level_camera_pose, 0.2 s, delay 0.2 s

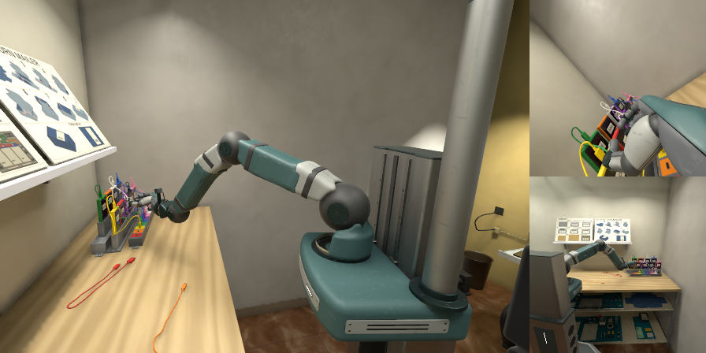R -517 311 974, -99 5 -10, -10 -7 99, 12, tips 17 28 106, 17 66 108, 7 43 74. Base. Camera 501, 1 20 98, 100 -3 0
R371578493401505490490493599012t500500500i500500500m500500500 B500500500

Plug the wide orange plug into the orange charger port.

R392575498400505498498493600012
